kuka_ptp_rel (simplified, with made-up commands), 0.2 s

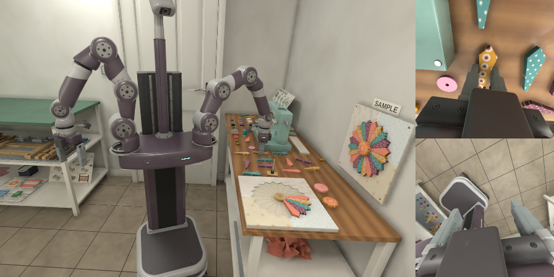R joints 81 -11 20 138 0 32 -48, 92 -392 128, 1 0 -100, -56 -83 0, 94. L joints 100 24 32 95 0 30 -35, -3 559 20, 0 -1 -100, 90 -43 0, 24. Torso joints 611. Base. Camera 1017 -108 576, -88 29 -38, 30 95 3

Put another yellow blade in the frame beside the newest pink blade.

R: PTP_REL {A1 0.00, A2 0.05, A3 0.01, A4 -0.04, A5 0.00, A6 -0.02, A7 0.00}
L: PTP_REL {A1 0.01, A2 -1.02, A3 -0.19, A4 0.53, A5 -0.17, A6 0.23, A7 0.14}
L: GRIP(17.4)
